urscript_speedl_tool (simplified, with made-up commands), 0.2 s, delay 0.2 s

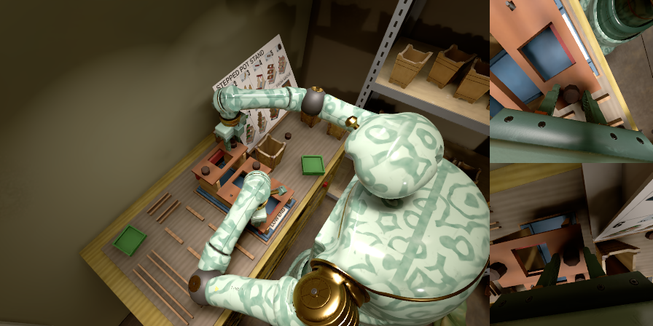R -66 741 608, 0 100 0, 61 0 79, 44. L 14 840 360, 0 100 0, 12 0 -99, 43. Base. Camera 1739, -2 82 57, 100 3 0

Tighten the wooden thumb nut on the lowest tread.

right: speedl(in_tool([0.000, 0.000, 0.000, 0.00, 0.00, 0.04]), a=5)
right: rq_move(207)
left: speedl(in_tool([-0.001, -0.001, -0.002, -0.01, 0.00, -1.87]), a=5)
left: rq_move(155)
set_base([0.000, 0.000, 0.00])
